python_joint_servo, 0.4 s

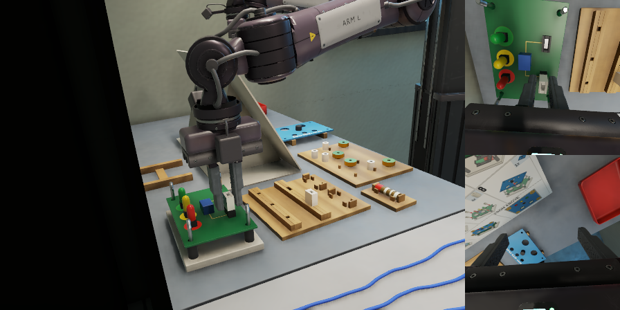R joints 0 -7 -9 106 -22 -108 31, 430 -111 212, 0 0 -100, 0 -100 0, 110. L joints 6 9 36 74 -28 -83 -74, 414 468 68, -1 0 -100, -90 -43 1, 19. Torso joints 930. Base. Camera 334 938 322, 13 -93 -36, -99 -10 -9
right.servo_j([-0.001, -0.120, -0.162, 1.853, -0.387, -1.893, 0.533])
right.gripper.move(0.110)
left.servo_j([0.105, 0.151, 0.635, 1.287, -0.483, -1.453, -1.295])
left.gripper.move(0.019)
torso.move(0.930)
base.move(0.000, 0.000, 0.000)

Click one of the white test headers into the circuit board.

left.servo_j([0.113, 0.120, 0.677, 1.369, -0.513, -1.532, -1.299])
left.gripper.move(0.018)
